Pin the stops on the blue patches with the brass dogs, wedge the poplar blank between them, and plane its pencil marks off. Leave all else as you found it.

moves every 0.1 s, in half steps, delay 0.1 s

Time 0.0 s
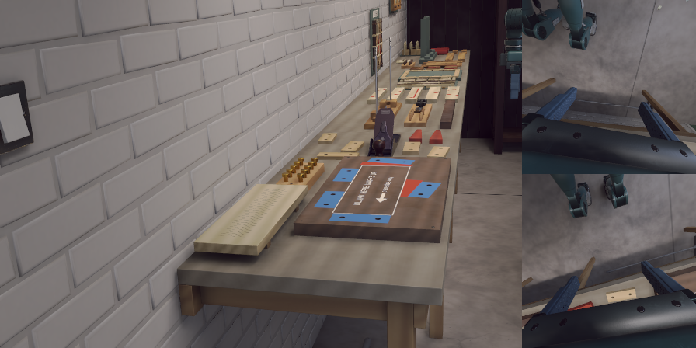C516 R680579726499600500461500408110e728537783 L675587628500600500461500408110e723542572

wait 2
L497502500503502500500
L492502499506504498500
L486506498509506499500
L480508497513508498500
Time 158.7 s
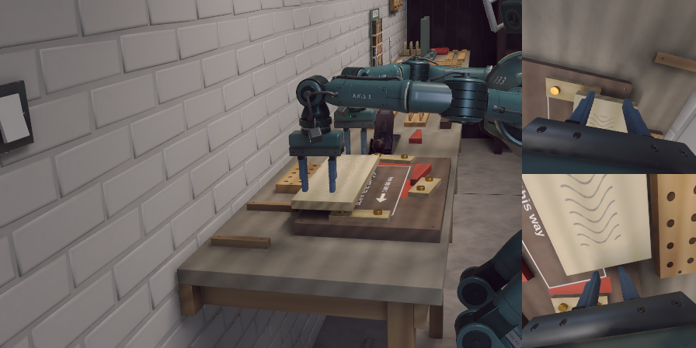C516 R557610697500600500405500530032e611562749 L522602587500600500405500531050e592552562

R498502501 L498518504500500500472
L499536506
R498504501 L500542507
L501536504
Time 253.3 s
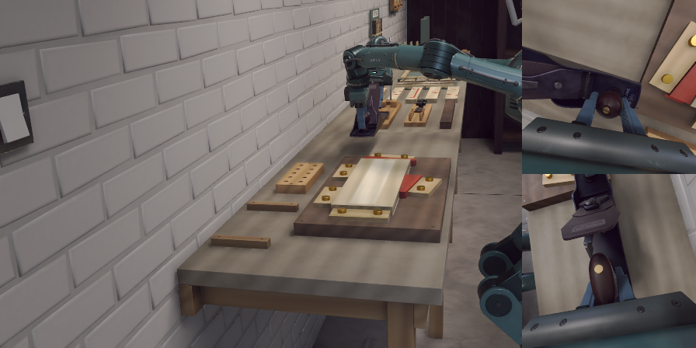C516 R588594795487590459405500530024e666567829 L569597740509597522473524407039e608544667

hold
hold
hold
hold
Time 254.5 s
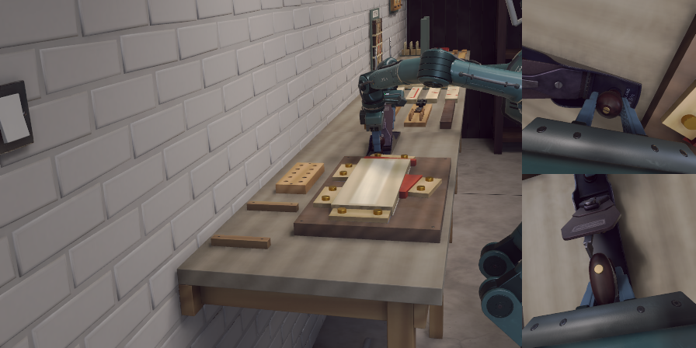C516 R598616797488590458404501529024e677578837 L580619742510597522475524406039e606550664

R504502499 L500504497e498502501
R504502499
hold
L500502497
R503510498498500497540 L502510499500498500527
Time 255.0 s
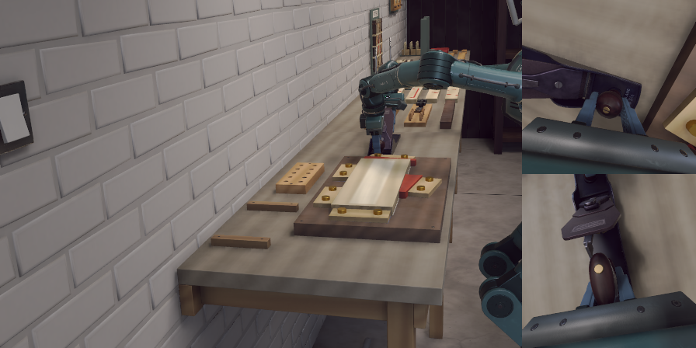C516 R598616797487590459404499529024e678578837 L580620742509597523476524406039e605550664

R503510498499500498540
R502508499499498498540
R502502499499500498534
hold
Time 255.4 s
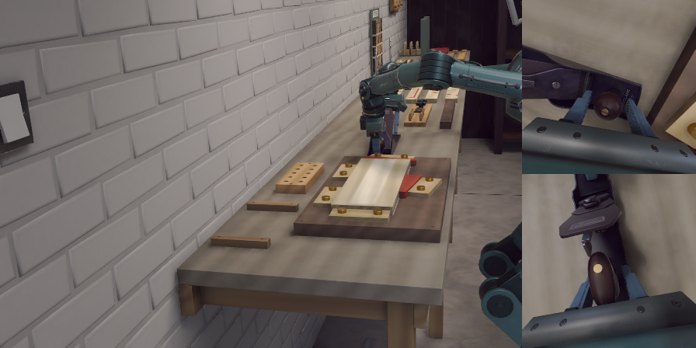C516 R599617797488590458404500529059e677579837 L580621742509597523476524406066e605551664

hold
hold
hold
R500496503 L499496498
R502472513 L498474494
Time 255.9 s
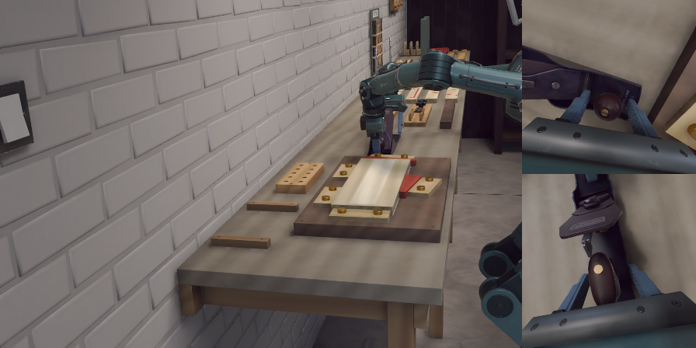C516 R599617797488590458404500529070e677579837 L580621742509597523476524406066e605551664

R507442527 L496448488
R512412541 L498422480
R518398543 L506408474e515454472
R544404530 L537420466e520448456
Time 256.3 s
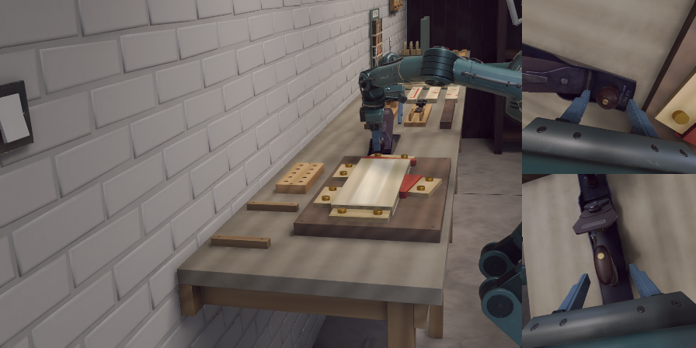C516 R601601804488590458404500529070e679572838 L580607738509597523476525406066e607544659

R575424513 L573442461e524450441
R602450492 L595460457e525458435
R613470479 L596466459e527464442
R603484476 L583474465
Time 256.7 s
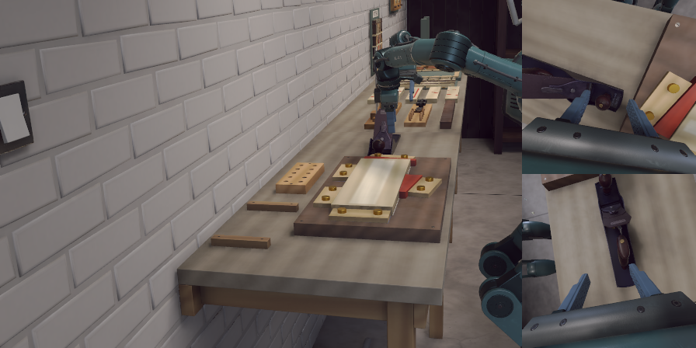C516 R617590804487590458404500529070e694569844 L595598731509597523476525406066e613535646

R581488479 L565482474
R545494488 L536490485
hold
hold
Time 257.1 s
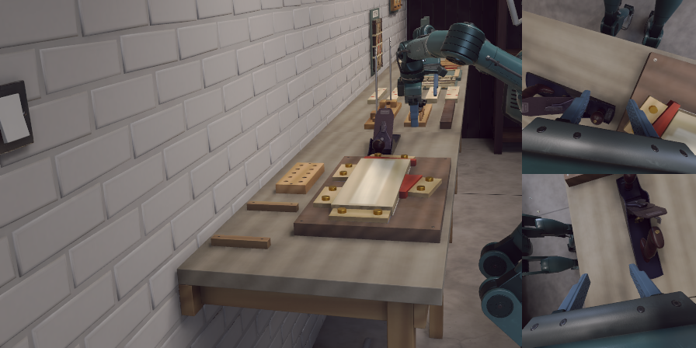C516 R631588801487590459404500529070e703569846 L606594726509597523477525406066e615533641

R499502498
L501500502
hold
hold
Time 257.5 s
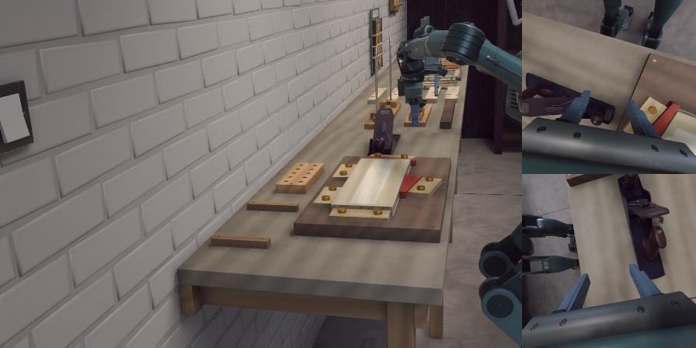C516 R631588801488590458404500529070e703569846 L606594727510597523477525406066e615533641

hold
hold
hold
hold
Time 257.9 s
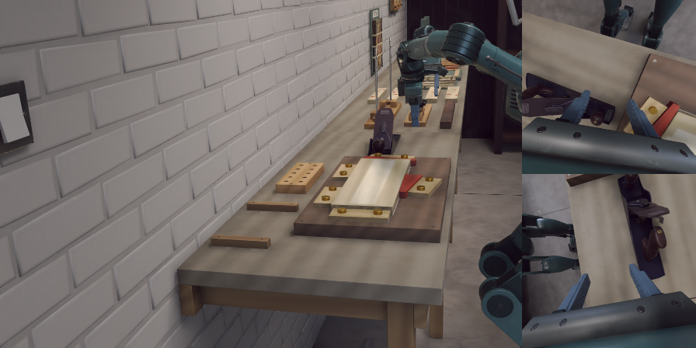C516 R631588801488590458404500529070e702569846 L606594727510597523477525406066e615533641

hold
hold
hold
hold
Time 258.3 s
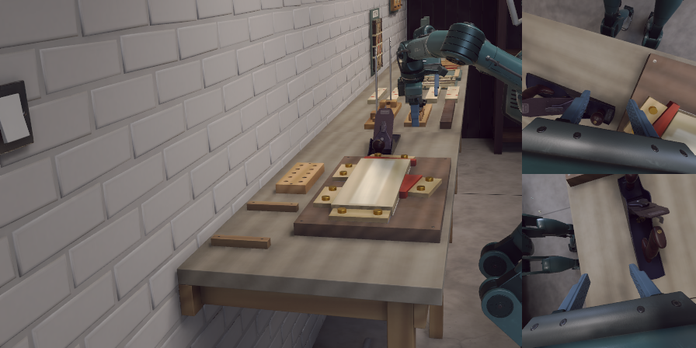C516 R631588801488590458404500529070e702569846 L606594727510597523477525406066e615533641

done
